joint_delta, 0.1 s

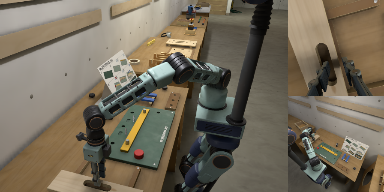R joints -65 63 -27 59 27 63 39, 429 515 901, 0 0 -100, 0 -100 0, 33. Torso joints 400. Base. Camera 92 1099 1615, 24 -85 -47, -96 -28 2

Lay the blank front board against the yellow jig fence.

R501507503504502487499500 B500500500
